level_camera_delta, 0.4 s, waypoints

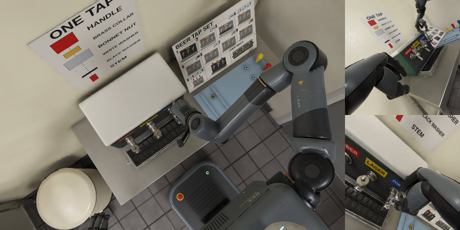R 27 1072 208, 0 100 1, -58 -1 81, 23, tips 17 24 123, 25 63 125, 6 63 125, -14 43 56. L -259 1130 -201, 6 84 53, -6 54 -84, 22, tips 17 -27 123, 25 -66 124, 6 -66 125, -14 -66 121. Base. Camera 2107, 0 98 19, 100 0 0

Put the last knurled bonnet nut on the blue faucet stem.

R500513503500500500485t501510498i500494498m500496499r500500500 L500500500500500500501t500501500i500500500m500500500r500500500 B500500500
